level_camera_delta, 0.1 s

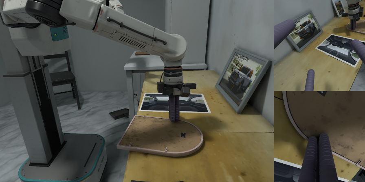R 118 348 610, 1 99 -13, -47 -11 -87, 8. L 55 131 1081, 60 14 -79, -80 5 -60, 116. Camera 376, -2 36 93, 100 5 0

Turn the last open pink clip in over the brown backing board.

R499510500500483500492 L501501499500500500500
